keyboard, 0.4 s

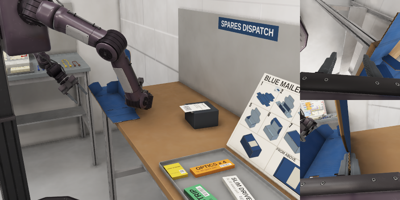R -114 544 1558, -36 23 91, 93 6 35, 3. L -412 605 1762, 65 75 -11, 72 -58 38, 62. Base. Camera 1447, -1 34 94, 100 3 0

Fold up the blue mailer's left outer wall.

R> d1 x3 L> d31 f37 w12 z23
